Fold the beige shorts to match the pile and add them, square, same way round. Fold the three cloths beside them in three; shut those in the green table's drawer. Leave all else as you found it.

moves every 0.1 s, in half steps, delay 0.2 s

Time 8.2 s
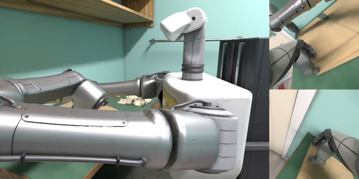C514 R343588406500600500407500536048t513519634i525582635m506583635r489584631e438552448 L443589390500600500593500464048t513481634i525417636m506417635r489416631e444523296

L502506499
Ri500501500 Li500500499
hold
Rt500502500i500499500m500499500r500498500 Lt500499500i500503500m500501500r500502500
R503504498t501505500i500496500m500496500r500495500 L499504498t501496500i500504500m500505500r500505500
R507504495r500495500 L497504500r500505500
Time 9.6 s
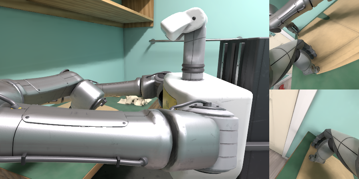C514 R344589405499600500407500536033t515526634i525576636m506575635r489572631e438553450 L441589391500600500593500464036t514478634i525425635m506427635r489428631e443524297

R508504494i500494500m500496500r500495500 L496506501t501494500i500505500m500505500r500505500
R508504494t501504500i500493499m500495500r500495500 L496506501t501493500i500505500m500505500r500505500
R510504493t501504500i500493499m500495500r500495500 L496506501t501497500i500505500m500505500r500505500
R510504493t501504500i500493500m500495500r500494500 L494506502i500506500m500505500r500505500
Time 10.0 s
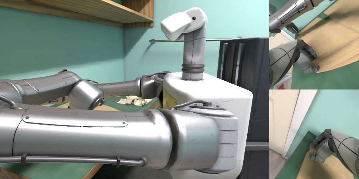C514 R346589405499600500407500536023t515531634i525570636m506571635r489566631e438553450 L440589391500600500593500464028t514475635i525430636m506433635r489434631e443524297

R508504494t501504500m500495500r500494500 L496506501i500506500m500506500r500505500
R507504495t501504500i500495500m500495500r500494500 L496506501i500506500m500506500r500505500
Rt501505500i500493499m500495500r500494500 Li500507499m500506499r500505500
Rt501505500i500493500m500494500r500494499 Li500507499m500506499r500506500
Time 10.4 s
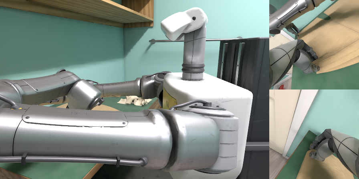C514 R347589404499600500407500536013t516535634i525563636m506566636r489559632e438554451 L438589392500600500593500464023t514477635i525436636m506439636r489441632e443524297

Rt501506500i500494500m500494500r500495499 Li500507499m500506499
Rt501507500i500494499m500494500 L500506497i500506500m500505500
Rt501508499m500493499 Li500506499m500505500
Rt501504499i499496499m500493499 Lt502485497i499505498m500503498
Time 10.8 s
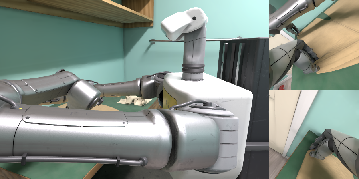C514 R347589404499600500407500536005t516537635i525556636m507561636r489553632e438554451 L438589392500600500593500464016t514476635i525443636m506445636r489447632e443524297

Rt502514496i498493498m500495498 Lt504467491i496513494m499508495
Rt504532488i495485493m499491495 Lt506454482i494520490m499511493
Rt506546477i493477488m499487492 Lt506457479i494522488m499512493
Rt507550472i493475486m499486492 Lt505460480i494523488m499513493
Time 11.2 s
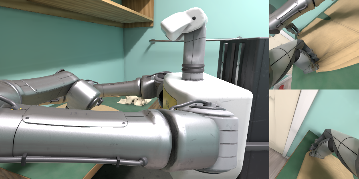C514 R347588404500600500407500536001t516538636i526553636m507557637r489551631e438553451 L438589392500600500593500464003t516467634i524448635m506448635r489448632e443524297

Rt507549472 Lt505460479i493523487m498514493
Rt507548473 Lt505459479i493524487
Rt507548473 Lt505459479
R503498498t507548473 L503500498t505459479i492524487
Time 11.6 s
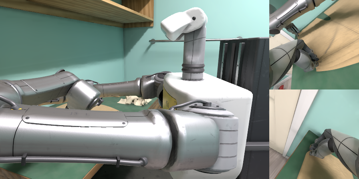C514 R347588404500600500407500536000t517540635i525553635m510556635r489551631e438553451 L438589392500600500593500464000t516463633i525448635m506448635r489448632e443524297

R506486501498500501500t507548473 L504494499498500501500t506458478m499514492
R507470507497500502500t507548473 L506484501t506458478
R509454513495500503500t507548473e504482534 L507472503496500501500t506458478
R510444515496500505500t507548473e503472535 L507468503496500501500t506458478
R512442516496500505500t507548473 L506468505497500502500t506458478
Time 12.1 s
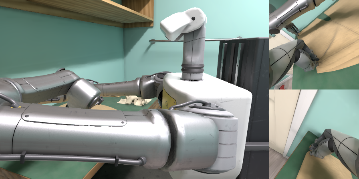C514 R348586405499600499407500536000t517540635i525553635m510556635r489551631e439553453 L438587392500600499593500464000t517462633i526448635m507448636r489448632e443523298

R512442516493500505500t507548473 L506470505497500502500t506458478
R512446521493500505500t507548473 L505470507496500501500t506458478
R513446522495500506500t507548473 L505472507496500501500t506458478
R513448525495502506500t507548473 L505472507495500503500t506458478
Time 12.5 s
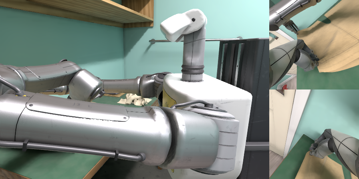C514 R350575408496600495407498536000t517540635i525553635m510556635r489551631e439547459 L439581394499600497593500464000t517462634i526448635m508448636r489448632e444518300

R514450527493502507500t507548473i492474486 L507474507493500505500t506458478
R516452526493502507500t507548473 L506474508492500503500t506458478
R516452530494500509500t507548473 L505476511492500503500t506458477
R516452530494500509500t507548473 L506478508494500502500t506458477
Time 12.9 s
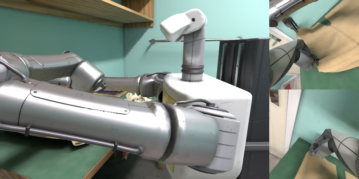C514 R352564413491599490407495537000t517540635i525553635m510556635r489551631e441545466 L439575395497600493593500464000t517461634i526448635m508448636r489448632e445513304

R517454532493502507500t507548473 L507478510494500502500t506458477
R517456532493502507500t507548473e519490548 L507478510492500503500t506458477
R518456536493502507500t507548473 L505480511492500503500t506458477
R518456536495500506500t507548473 L505482511492500503500t506458477
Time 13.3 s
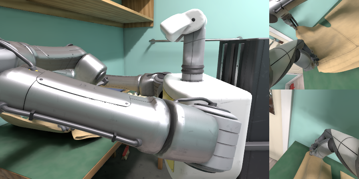C514 R354554420485598485408491538000t517540635i526553635m510556636r489551631e443543474 L440570397496599488593500464000t517461634i526448635m508448636r489448632e445509308

R518460536495500506500t507548473 L505484511494500502500t506458477
R519460538493500507500t507548473 L505482511495500503500t506458477
R520462539493502507500t507548473 L506482513495500503500t506458477
R522462541493502507500t507548473 L506484513492500503500t506458477
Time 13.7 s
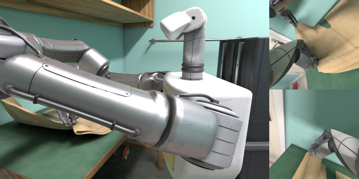C514 R357545427480596481409488539000t517540635i526553635m510556636r489551631e447540482 L440566400494598483593499464000t517461634i526448635m508448636r489448632e446504314

R519466538495502506500t507548473 L505488511492500503500t506458477
R517470535495500506500t507548473 L504490509t506458477
R514478527496500505500t507548473 L504492509497500502500t506458477
R512482524498500504500t507548473 L503494505t506458477
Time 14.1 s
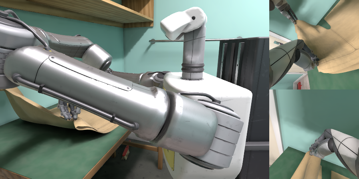C514 R361538436474594477410486541000t517540635i526553635m510556636r489551631e451539490 L441563403492597478593500464000t517461634i526448635m508448636r489448632e447501319

R509488513t507548473 L504496502498500501500t506458477
Rt507548473 Lt506458477
Rt507548473 Lt506458477
Rt507548473 Lt506458477
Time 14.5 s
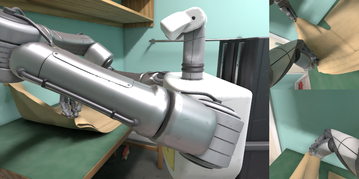C514 R363534441472593475410484541000t517540635i526553635m510556636r489551631e454539495 L441561404491597476593500464000t517461634i526448635m508448636r489448632e447500322

Rt507548473 Lt506458477
Rt507548473 Lt506458477
Rt507548473 Lt506458477
Rt507548473 Lt506458477
Rt507548473 Lt506458477
Rt507548473 Lt506458477
Rt507548473 Lt506458477
Rt507548473 Lt506458477 B499499500
Rt507548473 Lt506458477 B496492500
Rt507548473 Lt506458477 B490481500
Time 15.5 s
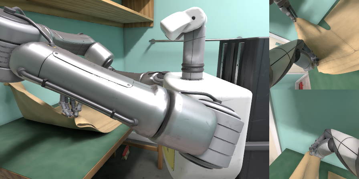C514 R363534441472593475410484541000t517540635i526553635m510556636r489551631e454539495 L441561404491597476593500464000t517461634i526448635m508448636r489448632e447500322

Rt507548473 Lt506458477 B484469501
Rt507548473 Lt506458477 B478459501
Rt507548473 Lt506458477 B473450500
Rt507548473 Lt506458477 B470444500
